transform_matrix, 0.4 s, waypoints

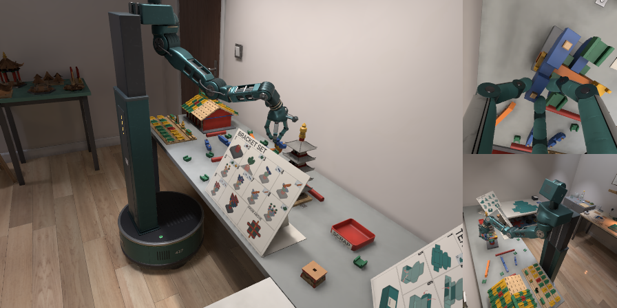R 402 -513 156, 1 0 -100, -98 21 -1, 23, tips 0 -21 152, 16 9 152, -16 9 151. Base. Camera -503 -1500 729, 50 74 -45, 84 -53 5
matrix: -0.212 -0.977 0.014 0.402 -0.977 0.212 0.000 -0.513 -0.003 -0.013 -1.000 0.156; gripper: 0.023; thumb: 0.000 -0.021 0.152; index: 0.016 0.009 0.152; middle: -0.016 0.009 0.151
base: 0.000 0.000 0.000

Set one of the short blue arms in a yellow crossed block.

matrix: -0.212 -0.977 0.017 0.402 -0.977 0.212 -0.001 -0.513 -0.003 -0.017 -1.000 0.152; gripper: 0.007; thumb: 0.000 -0.016 0.150; index: 0.016 0.006 0.150; middle: -0.016 0.006 0.151
